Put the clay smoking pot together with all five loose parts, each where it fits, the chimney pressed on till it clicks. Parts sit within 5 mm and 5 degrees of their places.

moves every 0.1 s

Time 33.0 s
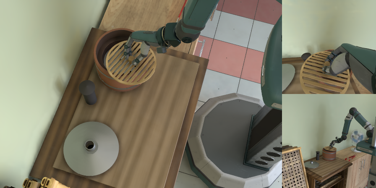C568 R491781396459582460431501572013t515530624i521559625m504557625e555655397

R478508539500507500500
R484508530500505501500
R491507518500503501500
R496505509
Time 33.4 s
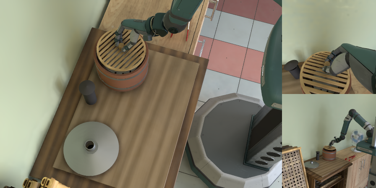C568 R482784411455581464438500578013t515530624i521559625m504557625e552660403

R499502504
R500500502500500500500
hold
hold
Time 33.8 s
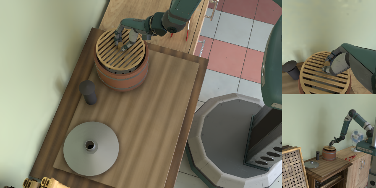C568 R481785412455582464438500579013t515530624i521559625m504557625e552660403

R500502500502498498500
R499506500504496496500
R499515500503496496500
R500522500
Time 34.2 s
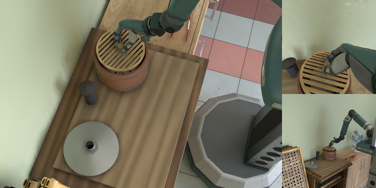C568 R481788412460585465435500576013t515530624i521559625m504557625e551662403

R500525500
R500525500
R500520500
R500514501
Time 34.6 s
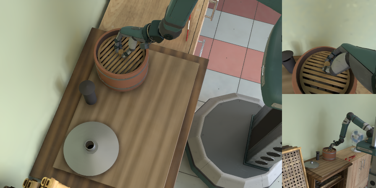C568 R481798412460585465435500576013t515530624i521559625m504557625e546670405

R501507501
hold
hold
R500500500t501504499i500498499m500499500
Rt499500500i500499500m500499500
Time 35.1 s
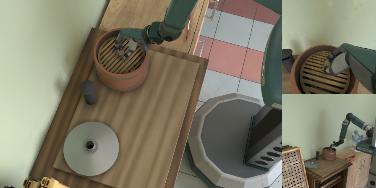C568 R481800412460585465435500576014t515530624i521560625m504557625e545672405

Rt500498500i500502500m500502500
Rt500496500i500504500m500504500
Rt500491500i500511500m500514500
Ri500511500
R500499500t500501500i500503500m500505500
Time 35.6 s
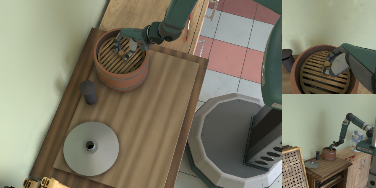C568 R481800412460585465435500576031t515522625i521569625m504568625e545672405

R500493499t500493500i500510501m500510501
R500483498t500490500i500511501m500512501
R497473491500498500500i500511500
R494467482500496500500
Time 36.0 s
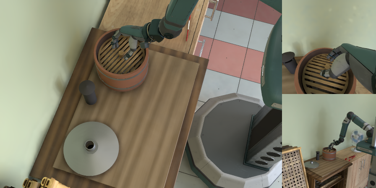C568 R481795412460585465435500576047t515516625i521578626m504578626e548666403

R489471469500494500500
R486482458500492501500
R483493453499491501500
R483502451499491500500
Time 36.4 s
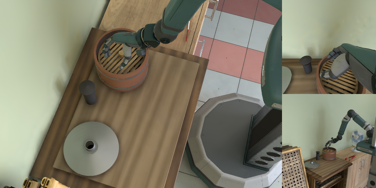C568 R476785397463584461427500569054t515512625i521581625m504581626e550661395

R483508451499491501500
R484512452499491501500
R485515453499492501500
R484516453499492501500
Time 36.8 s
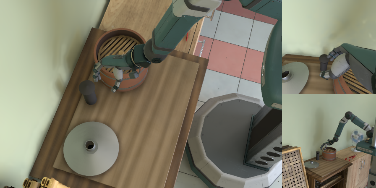C568 R468790375468584455418500557054t515512625i521581625m504581626e545667385

R484517453499492501500
R484518453499492500500
R485518454499493500500
R485518455499493501500
